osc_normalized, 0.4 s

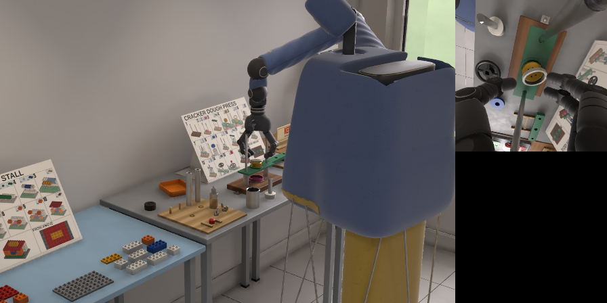R 655 -207 866, -2 -1 -100, 93 36 -2, 52, tips 0 -38 165, 15 37 168, -15 35 167. Base. Camera -1339 1729 1815, 71 -63 -32, -66 -75 0

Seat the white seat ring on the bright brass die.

[0.020, -0.011, 0.007, -0.063, 0.113, -0.050, 0.20, 0.000, -0.006, 0.004, 0.000, 0.000, 0.000, 0.000, 0.008, 0.005, 0.000, 0.000, 0.000]
